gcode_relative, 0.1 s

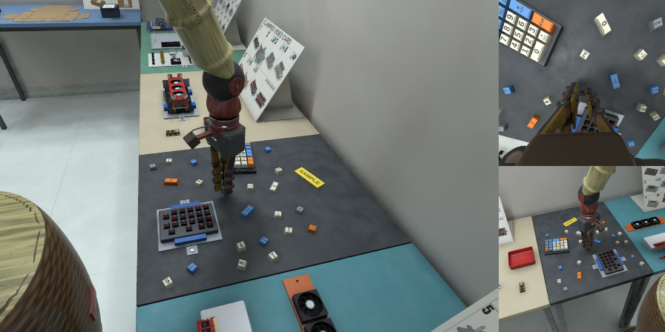R 518 182 47, 1 0 -100, 28 -96 0, 14. Camera 349 -346 552, 31 72 -62, 93 -37 5

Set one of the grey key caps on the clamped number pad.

G91 G1 X-13.7 Y-15.1 Z6.9 A0.1 B-0.3 C-4.4 S9.6
